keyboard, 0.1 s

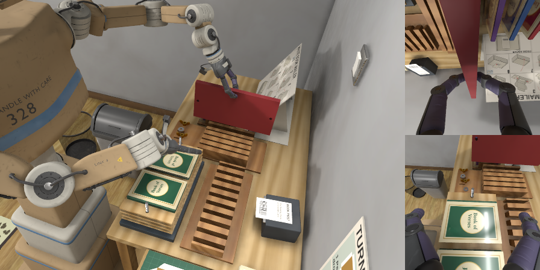R -53 735 705, 21 71 68, 96 -1 -29, 126, tips 0 -94 133, 0 93 134. L 166 670 926, 54 82 -17, 30 0 95, 11, tips 0 13 145, 0 -15 146. Base. Camera 914, 4 69 72, 100 -6 0

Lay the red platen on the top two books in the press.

R> a1 L> d1 s1 x11
